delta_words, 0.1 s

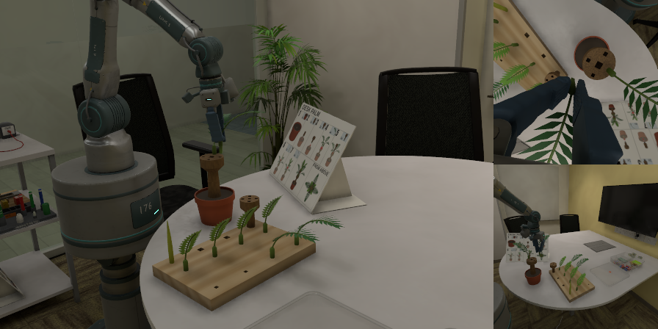R -99 380 1417, 8 100 -3, 13 2 99, 11. Base. Camera 652, -2 31 95, 100 5 0

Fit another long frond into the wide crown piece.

R left 6 away 37 ccw 1 close 11 B500500500
